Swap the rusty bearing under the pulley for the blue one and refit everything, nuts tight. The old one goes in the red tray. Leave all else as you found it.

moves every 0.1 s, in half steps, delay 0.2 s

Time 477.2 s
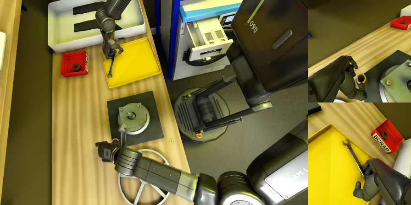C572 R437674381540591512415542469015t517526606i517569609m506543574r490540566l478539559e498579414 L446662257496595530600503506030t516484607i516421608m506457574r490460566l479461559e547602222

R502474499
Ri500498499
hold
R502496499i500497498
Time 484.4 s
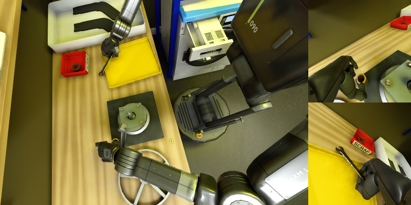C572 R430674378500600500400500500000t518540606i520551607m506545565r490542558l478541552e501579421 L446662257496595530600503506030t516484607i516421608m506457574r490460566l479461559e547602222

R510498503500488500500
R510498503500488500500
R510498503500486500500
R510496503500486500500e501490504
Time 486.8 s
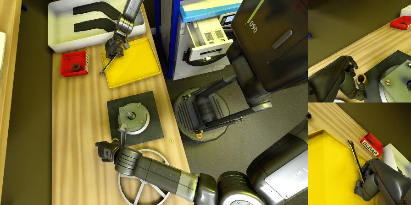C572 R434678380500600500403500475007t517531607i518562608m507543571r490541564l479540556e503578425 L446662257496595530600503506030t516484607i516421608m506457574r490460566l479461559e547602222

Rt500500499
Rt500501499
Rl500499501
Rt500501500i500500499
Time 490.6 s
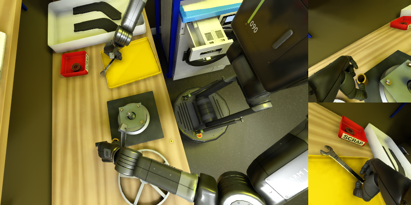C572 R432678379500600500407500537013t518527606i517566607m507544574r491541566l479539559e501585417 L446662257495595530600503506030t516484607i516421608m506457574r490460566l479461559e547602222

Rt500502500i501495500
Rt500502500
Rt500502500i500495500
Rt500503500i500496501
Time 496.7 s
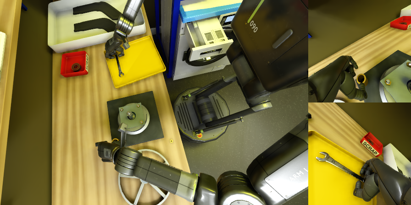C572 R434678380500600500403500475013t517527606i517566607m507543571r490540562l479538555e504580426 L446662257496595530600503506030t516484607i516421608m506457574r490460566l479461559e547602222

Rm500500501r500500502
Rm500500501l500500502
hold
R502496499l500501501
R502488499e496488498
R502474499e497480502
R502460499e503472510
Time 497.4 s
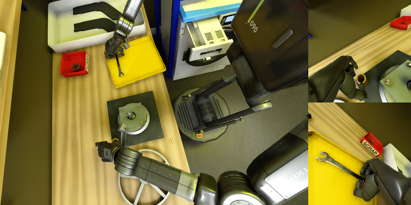C572 R434678380501600500403500475013t517527606i517566607m506543574r490540566l478538559e504580426 L446662257496595530600503506030t516484607i516421608m506457574r490460566l479461559e547602222

R503452500e506468515
R503456500e504472512
R503468500e503478508
R502480499
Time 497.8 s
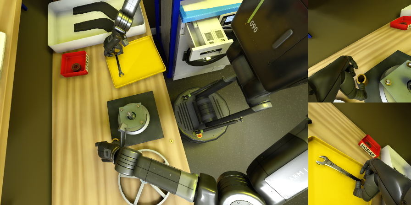C572 R434672380500600500403500475013t517527607i517566607m506543574r490540566l478539559e505575428 L446662257495595530600503506030t516484607i516421608m506457574r490460566l479461559e547602222

R502488499
hold
hold
hold
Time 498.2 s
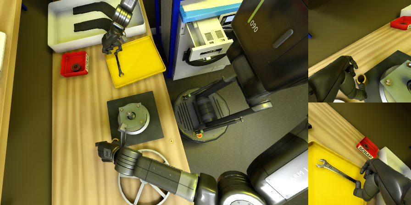C572 R434667380500600500403500475013t517527606i517566607m506543574r490540566l478539559e505572429 L446662257496595530600503506030t516484607i516421608m506457574r490460566l479461559e547602222

R496496485500498503500
R490496470499494506500
R481498447499490506500
R474498432498490507500
R472496426498490507500
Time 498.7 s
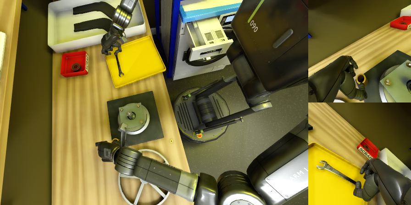C572 R433667378499600500403499474013t517527607i517566607m506543574r490540566l478539559e504573427 L446662258496595530600503506030t516484607i516421608m506457574r490460566l479461559e547602222

R477498435498490507500
R482504449498492507500
R488514464499494506500
R496530481e491522472
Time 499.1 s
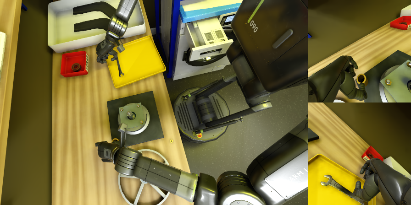C572 R427667364495600498406495467013t517527606i517566607m506543574r490540566l478539559e499576419 L446662257496595530600503506030t516484607i516421608m506457574r490460566l479461559e547602222

R498538491
R502540499
R502530499
R501516502
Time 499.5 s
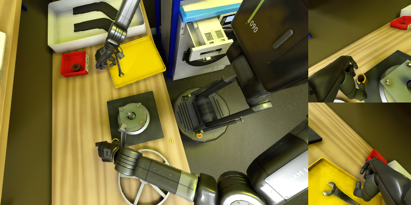C572 R425673359493600498407492464013t517527606i517566607m506543574r490540566l478539559e498580413 L446662257496595530600503506030t516484607i516421608m506457574r490460566l479461559e547602222

hold
hold
hold
Rt500505500i500495500
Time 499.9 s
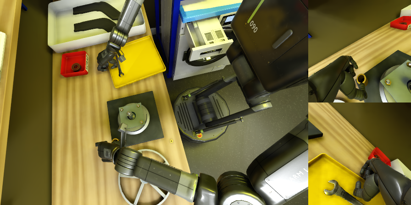C572 R425677359493600497407492464013t517527606i517566607m506543574r490540566l478539559e498584412 L446662257495595530600503506030t516484607i516421608m506457574r490460566l479461559e547602222

hold
Ri501495500
Ri501495500
Rt501501500i501495500
Rt500502500i500495500
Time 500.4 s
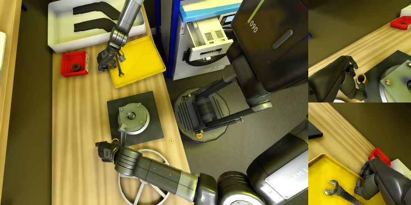C572 R425677359493600497407492464006t517532607i518561608m506543574r490540566l478539559e498584412 L446662257496595530600503506030t516484607i516421608m506457574r490460566l479461559e547602222

Rt500503500i500495500
Rt500504500i500495500
Ri500495500
Rt500503500i500496500
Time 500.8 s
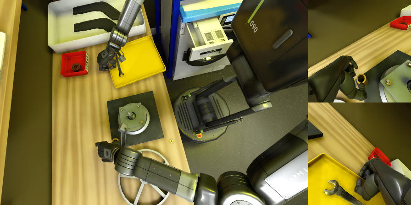C572 R425677359493600497407492464001t517534607i519556608m506543574r490540566l478539559e498584412 L446662257496595530600503506030t516484607i516421608m506457574r490460566l479461559e547602222

Rt500503500i500499500
Rt500499499i500498499
Rt501502497i501496497m500500498r500500498l501500499
Rm500500497r500500497l501500497
Rt500504498i501495497m500500497
Ri501496498m500500497r500500497l500500497
Rm500500497r500500497
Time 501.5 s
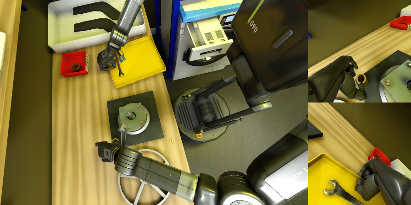C572 R425677359493600497407492464000t518537606i519551608m506543572r490541564l479539558e498584412 L446662257496595530600503506030t516484607i516421608m506457574r490460566l479461559e547602222

Rm500500497l500501498
Rm500500497r499500497l500501498
hold
R494496502500502500500m500501498r500501498l500501498
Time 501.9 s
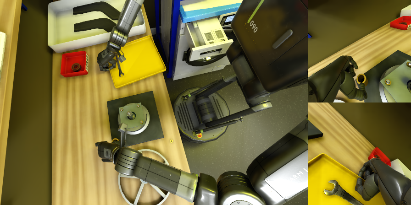C572 R425677359493600497407492464000t518537606i520551608m506543568r491540560l479540554e498584412 L446662257496595530600503506030t516484607i516421608m506457574r490460566l479461559e547602222

R486496505500506500500
R479496505498508501500
R478496507498510501500m500500499r500501499
R478496507500508500500
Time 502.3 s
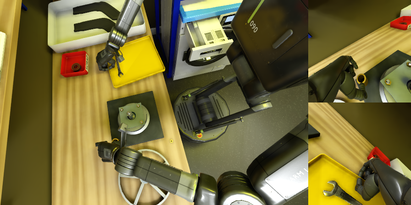C572 R423677360493600498406492466000t518537606i520551608m506544565r490541558l478541552e498584411 L446662257496595530600503506030t516484607i516421608m506457574r490460566l479461559e547602222

R480496507500508500500
R480496507501508502500
R483496507501508502500
R488496504500506500500
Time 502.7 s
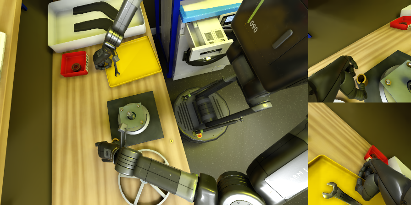C572 R419677361493600497404492472000t517537606i520551608m506544565r490542557l478541552e496584407 L446662257496595530600503506030t516484607i516421608m506457574r490460566l479461559e547602222

hold
hold
hold
hold
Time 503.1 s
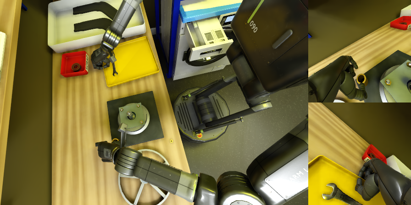C572 R416677362492600498403492475000t517537606i520551608m506544565r490542557l478541552e496585405 L446662257496595530600503506030t516484607i516421608m506457574r490460566l479461559e547602222

hold
hold
R506496501
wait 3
Rt501503499i500497498
Rt500501500i500499500
Rt500499500i500501500
Rt500499500
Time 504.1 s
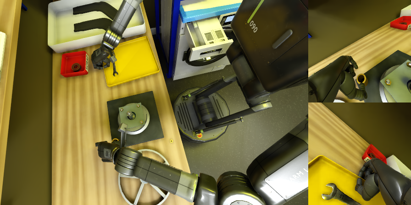C572 R416677362492600498403492475000t517537606i520551608m506544565r490542557l478541552e496585406 L446662257496595530600503506030t516484607i516421608m506457574r490460566l479461559e547602222

R503498500t500498500i500502500
Rt500497500i500503500
Rt500494500i500507500m500500502r500500501l500500501
Rt499490500i498513500m500499505r500500502
Rt500493500m500500506r500497504l501498505
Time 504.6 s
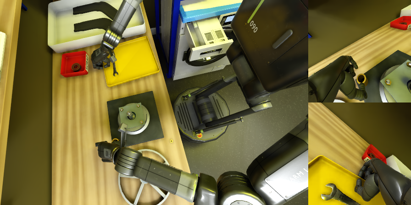C572 R416677362492600498403492475000t517534606i520554608m506544565r490542557l478541552e496585406 L446662257496595530600503506030t516484607i516421608m506457574r490460566l479461559e547602222

Rt500498500m500500506r500499506
Rm500500504l500500503
Rm500500503r500501503l500500503
Rr500500502l500500502
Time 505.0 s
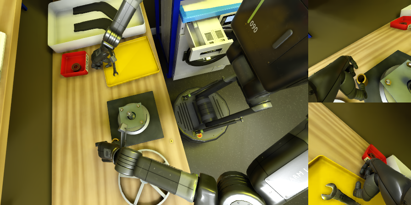C572 R416677362492600498403492475014t517527606i518566608m506544572r490540563l479539557e496585406 L446662257496595530600503506030t516484607i516421608m506457574r490460566l479461559e547602222

hold
Rl500500501
hold
R503494500
R503482500
R503468500
R507450500e499460518
